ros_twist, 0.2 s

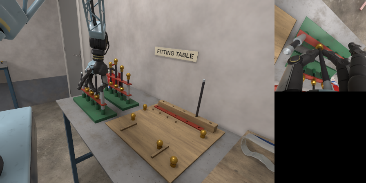R 472 561 152, -8 9 -99, -64 76 12, 5, tips 0 -15 175, 30 98 175, 0 13 177, -30 97 176. Camera 219 -256 466, 52 78 -36, 84 -54 4

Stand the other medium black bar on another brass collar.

twist: {linear: {x: -0.003, y: -0.001, z: -0.018}, angular: {x: 0.00, y: 0.00, z: 0.00}}
gripper: {position: 0.000}
thumb: {thumb_x: 0.000, thumb_y: 0.000, thumb_z: 0.000}
index: {index_x: 0.000, index_y: 0.000, index_z: 0.000}
middle: {middle_x: 0.000, middle_y: 0.000, middle_z: 0.000}
ring: {ring_x: 0.000, ring_y: 0.000, ring_z: 0.000}
